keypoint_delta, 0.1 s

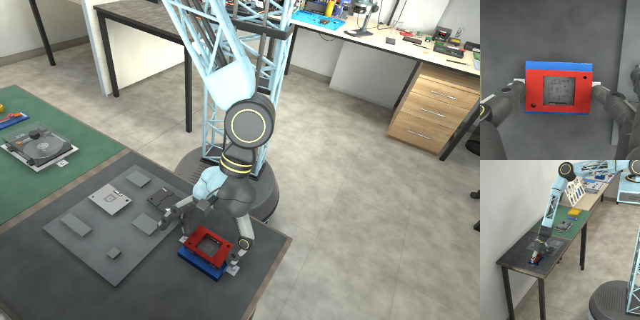R -7 526 339, -20 95 -26, -85 -3 52, 89, tips 0 -59 176, 30 100 174, 0 54 178, -30 100 174. Camera 572, 7 65 75, 99 -11 0

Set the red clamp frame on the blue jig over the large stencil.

R500491500504501497496500502t500500500i500499499m500501500r500500500
